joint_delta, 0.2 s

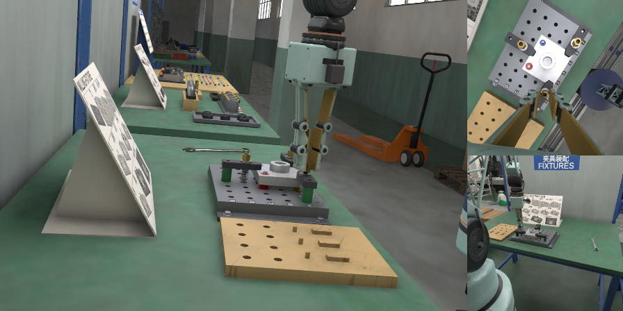R joints -17 36 120 0 24 84, 650 189 106, 0 0 -100, -92 -40 0, 23. Torso joints 161. Camera 944 1317 351, -12 -97 -22, -99 10 10

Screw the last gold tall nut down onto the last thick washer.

R500500500500500299500
